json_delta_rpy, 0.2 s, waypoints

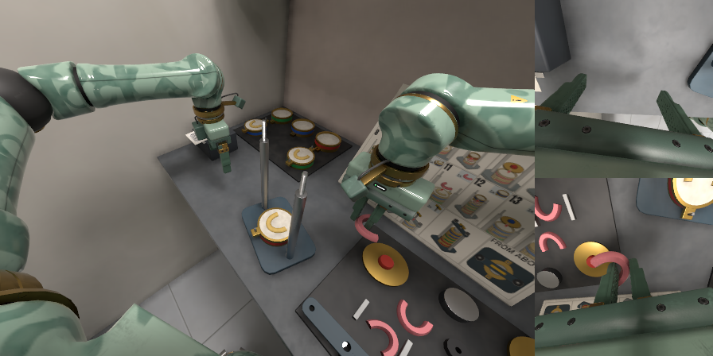R 430 -56 130, -1 0 -100, 39 92 -1, 17. L 512 324 98, 0 1 -100, -61 -79 -1, 102. Base. Camera 165 31 456, 64 27 -72, 39 -92 0

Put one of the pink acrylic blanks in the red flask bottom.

{"right": {"position": {"x": 32.9, "y": 96.2, "z": 56.2}, "rotation": {"roll": -0.3, "pitch": -0.5, "yaw": 25.2}, "grip": 0.09}, "left": {"position": {"x": 0.1, "y": 0.4, "z": -0.2}, "rotation": {"roll": 0.1, "pitch": 0.1, "yaw": 0.7}}, "base": {"forward": -0.2, "left": -0.1, "turn_left": 0.0}}
